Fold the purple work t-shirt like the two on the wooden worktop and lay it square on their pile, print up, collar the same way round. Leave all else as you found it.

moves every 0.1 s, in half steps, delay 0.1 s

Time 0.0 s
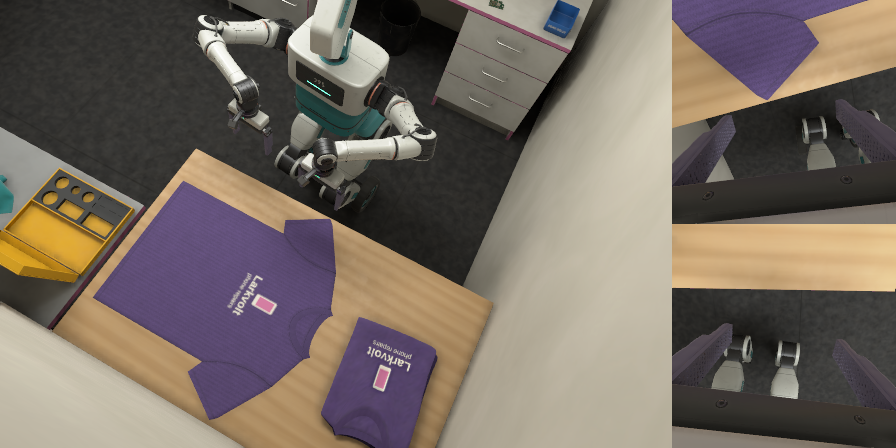C565 R466874494500600500419500559128e431818559 L524872443500600500419500559128e596817460

hold
R500496500 L500496500
R500484500e500484500 L500484500e500484500
R500468500e500466500 L500466500e500466500
R500454500e500456500 L500454500e500456500
R500446500e502454499 L500448500e498454501
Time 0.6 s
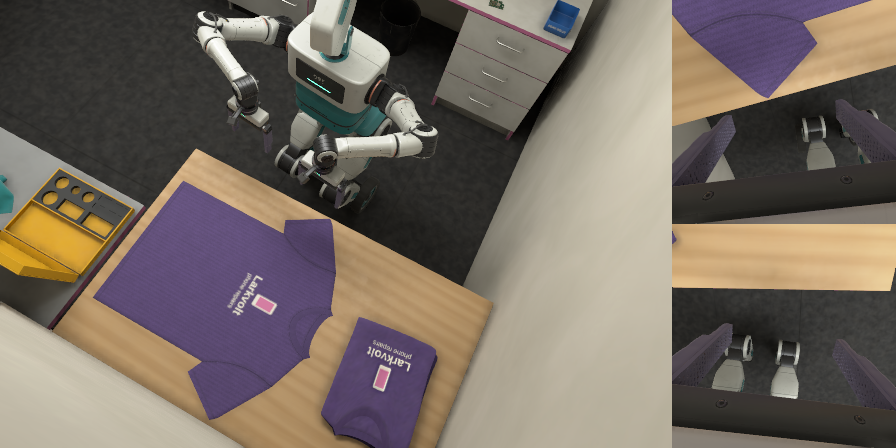C565 R466868494500600500419500559128e431812560 L524866443500600500419500559128e596811460

R500450500e502454499 L500450500e498456501
R500456500e500458500 L500456500e500458500
R500460500e500460500 L500460500e500458500
R500462500e500460500 L500462500e500460500
R500464500e500460500 L500462500e500460500
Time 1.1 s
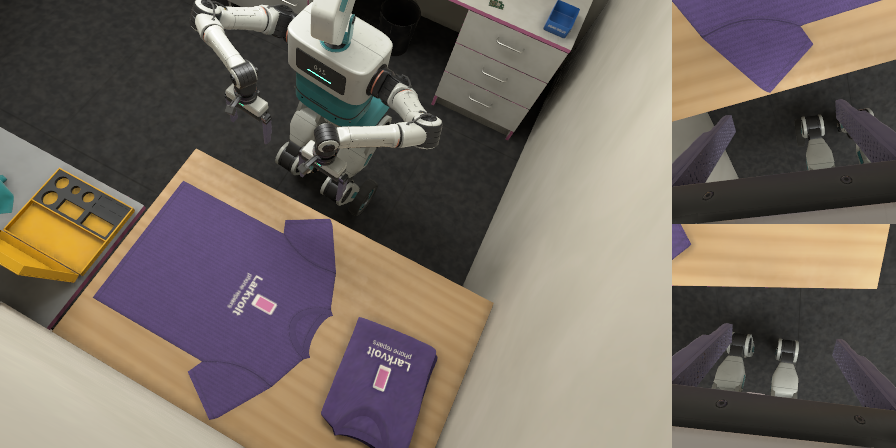C565 R466856494500600500419500559128e431802559 L524854443500600500419500559128e596801460

R500464500e498462501 L500466500e500462500
R500472500e497466499 L500474500e501464497
R500488500e497480499 L500488500
hold
hold
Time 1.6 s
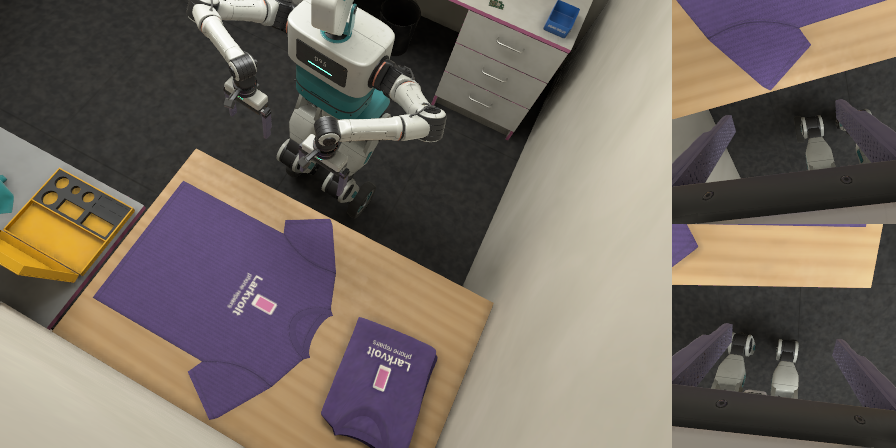C565 R466850494500600500419500559128e431793559 L524848443500600500419500559128e596792460

hold
hold
hold
B500500508
B500500522
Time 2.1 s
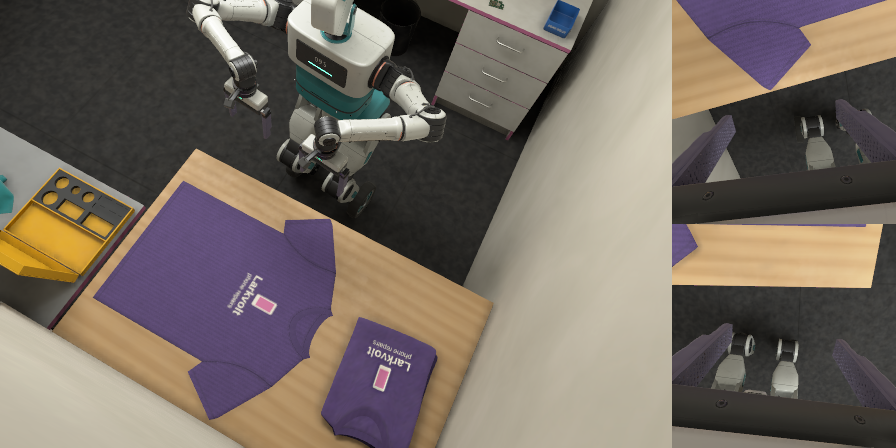C565 R466850493500600500419500558128e431793559 L524848443500600500419500558128e597792460

B500500537
R504500499 L504500499 B500500551
B500500561
B500500567
L502500500 B500500568
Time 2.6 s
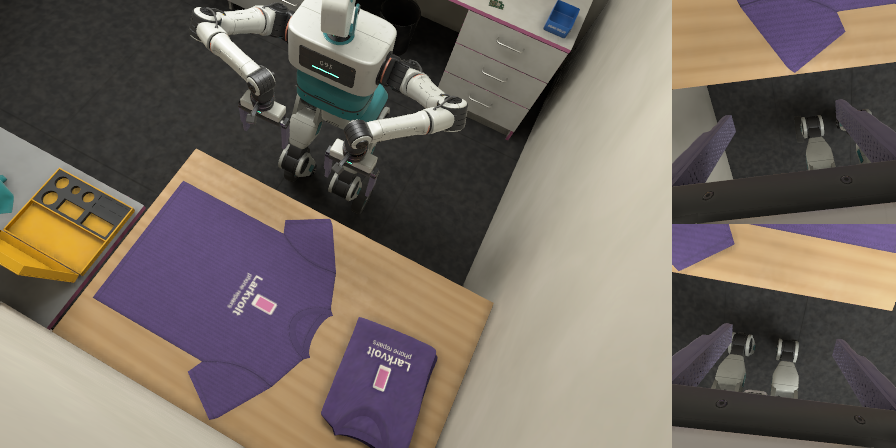C565 R481850481500600500410500544128e434793542 L547848441500600500410500543128e613792469

R500498500 B500500565
B500500558
B500500547
L498498502 B500500532
R498500500 B500500516
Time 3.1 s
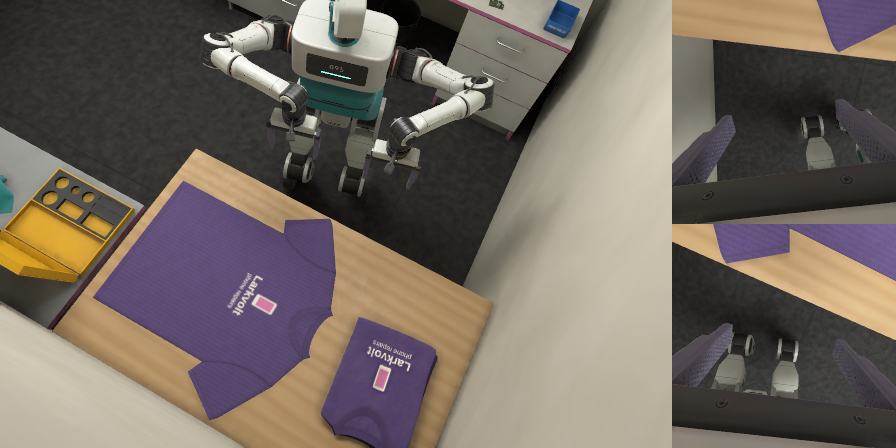C565 R504849469500600500402500522128e445793516 L577848446500600500402500522128e637792490

R496500500 L496500500 B504500504
L496500498 B513500499
R498502498 B525500499
B537500500
B547500500
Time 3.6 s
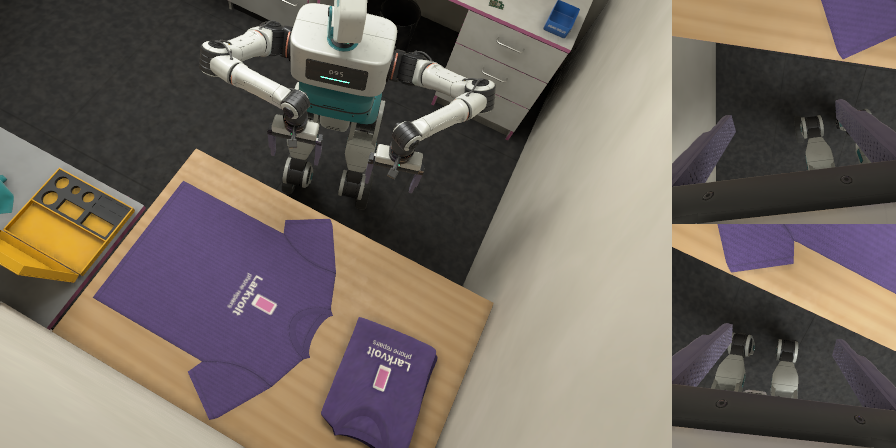C565 R502849460500600500402500521128e443793505 L575847436500600500402500521128e635792481

B555500500
B560500500
B563500500
B562500500
B559500500
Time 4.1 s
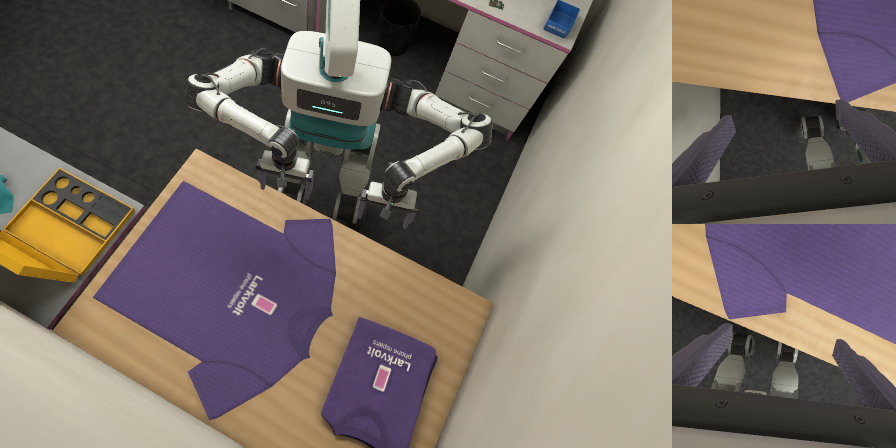C565 R495849431500600500402500522128e438793480 L569848407500600500402500521128e629792455

B553500500
B546500500
B536500500
B525500500
B512500500
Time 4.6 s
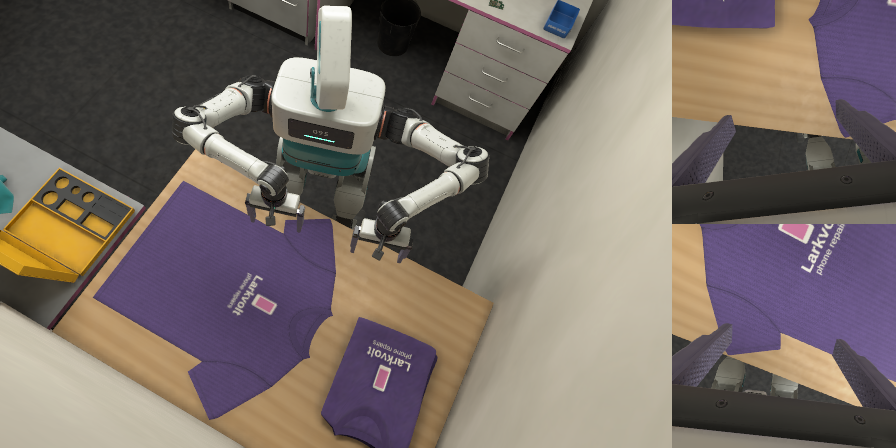C565 R490850405500600500402500522128e432793453 L563848382500600501402500521128e623792428

B503500495
B499500481
B499500463
R496500500 L496500498 B500500448
R496500500 L496500500 B500500440
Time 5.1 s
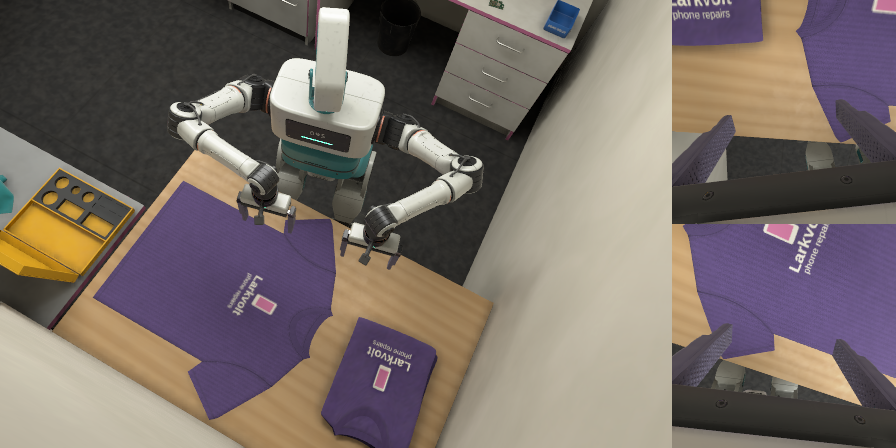C565 R482849408500600500404500529128e428793456 L553847378500600500404500529128e617792420

B500500439
B501500444
B501500456
B500500472
B500500489
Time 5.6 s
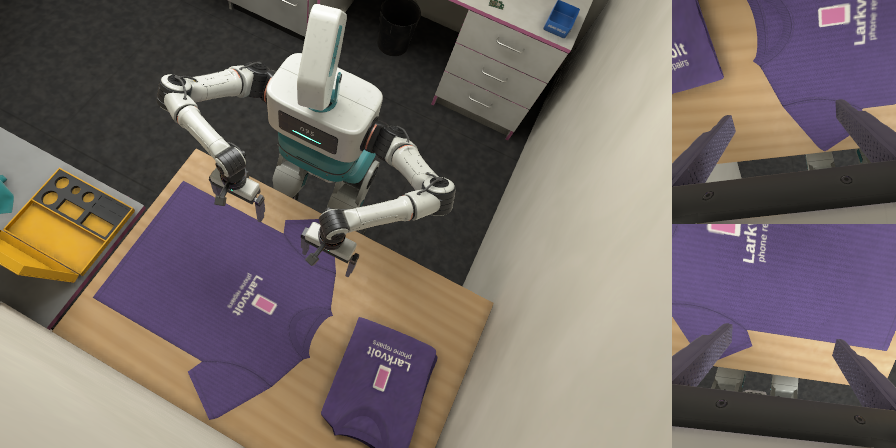C565 R461850420500600500412500548128e419793480 L525848376500600500412500548128e595792402

R504500499 L504500499
hold
hold
hold
R484502509500508500495 L500508500500492500495
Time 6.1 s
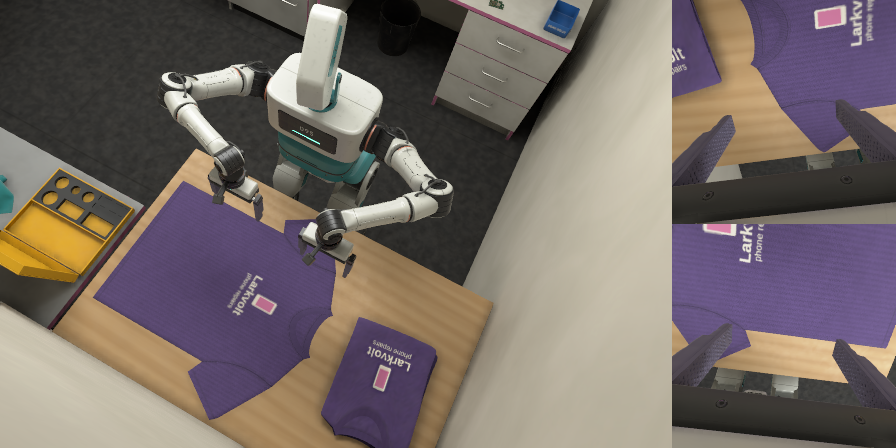C565 R462850420500600500413500548128e419793480 L525848376500600500412500548128e595792402

R467502515500516500490 L502520499500484500490
R457504518500520500500 L502524499500480500500
R455506518500522500484 L501526502500478500484
R454510521500526500500 L502528499500478500500
R452510521500528500495 L502530499500476500495
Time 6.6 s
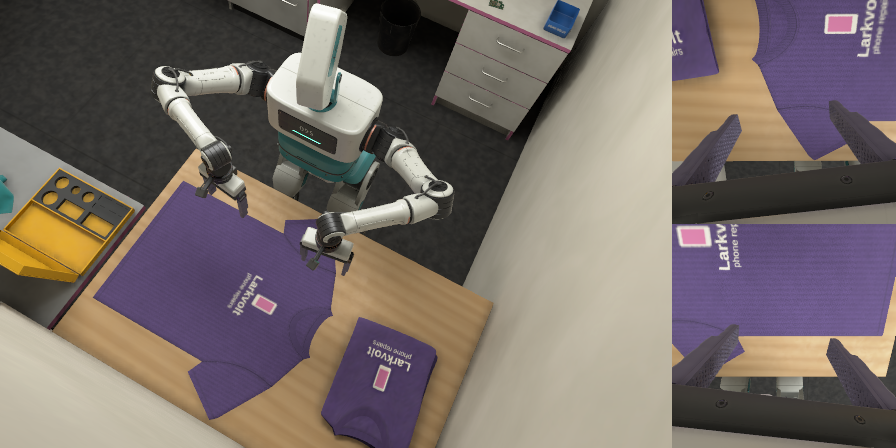C565 R452851424500600500422500563112e413794486 L526853376500600500406500533112e596793401

R450512522500528500500 L502532499500474500500
R448516522500528500495e477506537 L502532499500472500495
R446520523502530499500e477506539 L502534501500472500500
R447522525500530500495 L502536501500470500495
R447524525501532502500 L504536499500470500500
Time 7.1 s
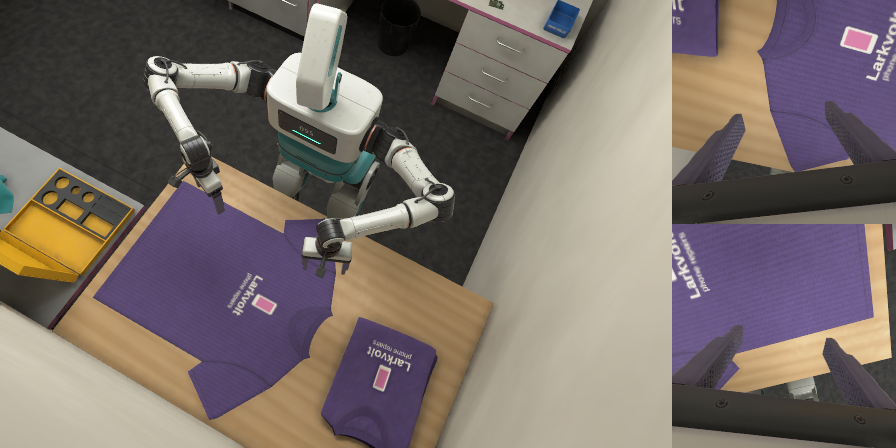C565 R436856431501600499445501583097e405798499 L526863376500600500400500504097e597796400

R447528525501532502495 L504538499500470500495e506504500
R446530523500532500500 L502538501500468500500
R446532523500534500494 L501538502500468500494
R448534522500534500500 L502540499500468500500
R452534521502534499495 L504540499500466500495
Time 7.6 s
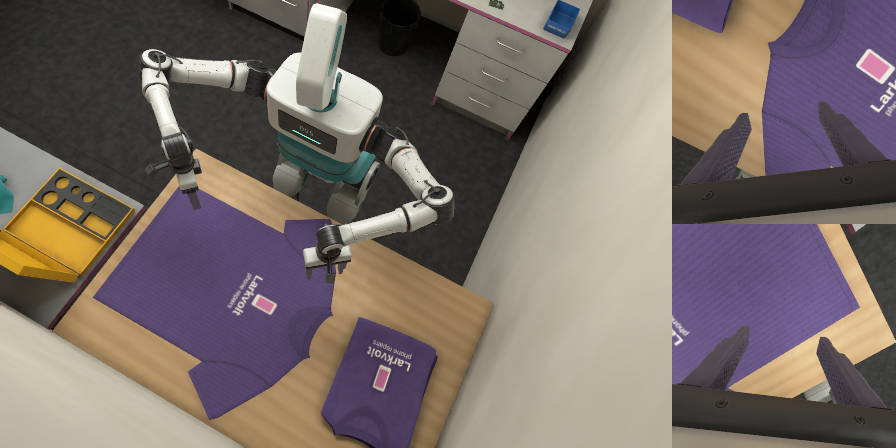C565 R422864437500600499474501597086e399804509 L527874376501600500403501474086e598798400

R454534521502532499500 L504538499501466502500
R454536521501532502495 L502538499501468502495
R456538520501532502500e491514529 L502538501498468501500
R460540519500530500495e493514527 L502538501500468500495
R461544517500530500500e492518525 L504538499500470500500
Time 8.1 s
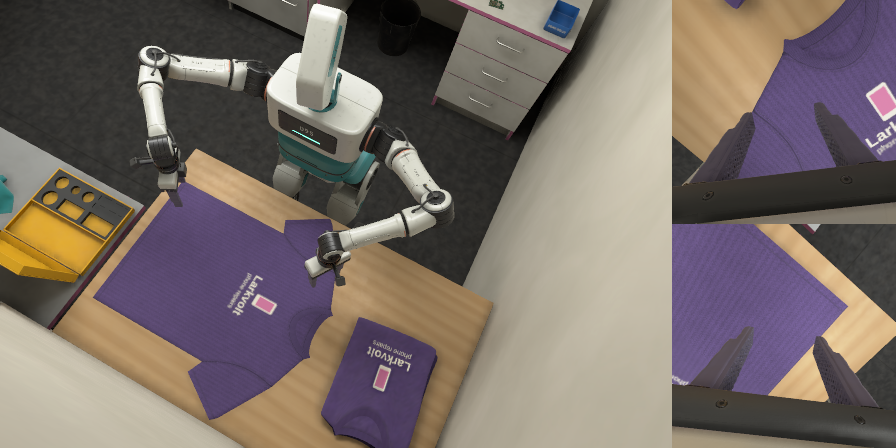C565 R409875443500600500504500600071e396809517 L528885376500600500416500445071e598801398

R465548516500528500495 L501536498500470500495e502520491
R467550515500526500500 L502534501500472500500e502522491
R469552515499526502494 L502534499500472500494e500516494
R472552512499526502500 L502532499500474500500e500520494
R476550511500522500495 L502530499500476500495e504526493
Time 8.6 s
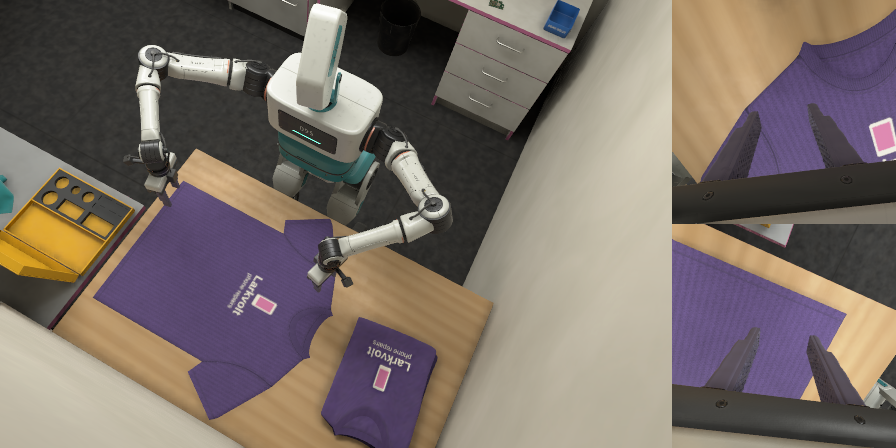C565 R401887447500600500528500596060e395813521 L529894376500600500433500426060e598805397

R478548510500520500500 L502528499500478500500e505520495
R478546510500520500495 L502526499500478500495
R480544510500518500500 L502524501500480500500
R485538506500516500500 L502520499500482500500
R493522504 L500512500
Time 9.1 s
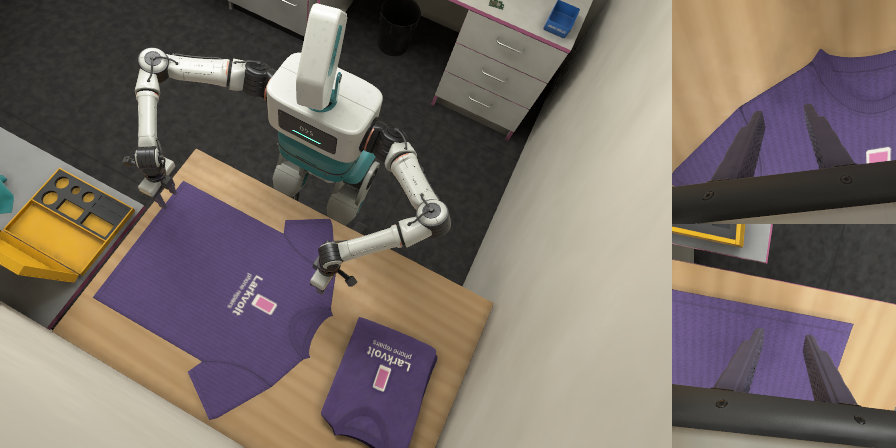C565 R395901450500600500547500588050e393819523 L529901376500600500451500413050e598810395

L500504500
R500500500
hold
L500500500
R500508500 L500508500
R502518499 L502518499
R502524499500502500500 L502526499
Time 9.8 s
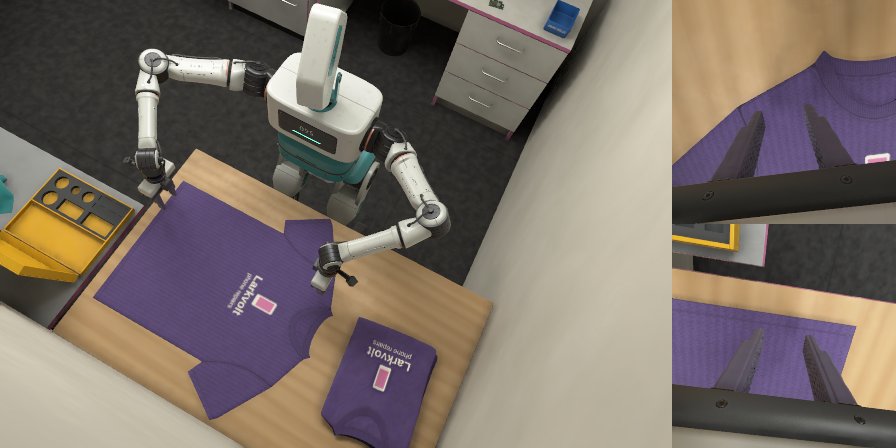C565 R395903450500600500548500588050e393819523 L529903376500600500452500412050e598811395

R499526498 L499526498
R500528500 L500526500
R500526500 L500524500
R500520500 L500520500
R500516500 L500518500
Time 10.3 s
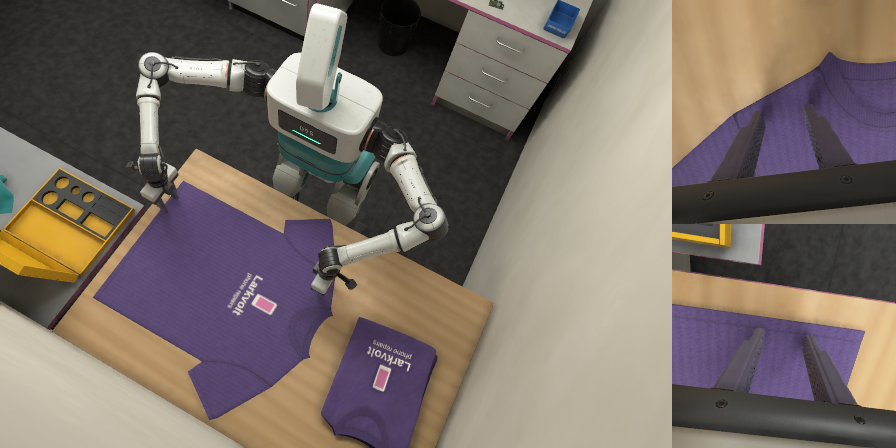C565 R395910450500600500548500588050e393821522 L529910376500600500452500412050e597814394

R500514500 L500514500e503518497
R500510500 L500510500e508522498
R500506500 L500506500
R500504500 L500504500
R500504500 L500504500
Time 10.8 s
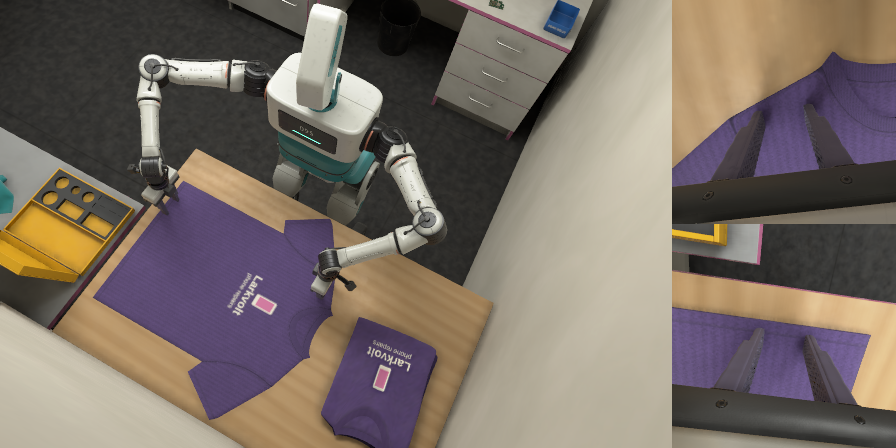C565 R395913450500600500548500588050e393823521 L529913376500600500452500412050e597818393

R500506500 L500504500
hold
hold
R500506500500500500495 L500504500500500500495
hold
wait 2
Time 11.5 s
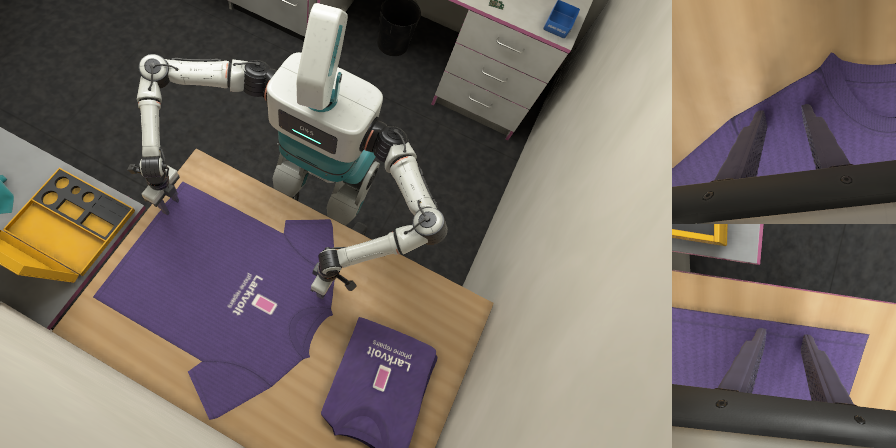C565 R395913449500600500548500588045e393823521 L529913376500600500452500412045e597818393

hold
hold
R500506500500500500496 L500504500500500500496
hold
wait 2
R501506502500498500496 L500504500500500500496
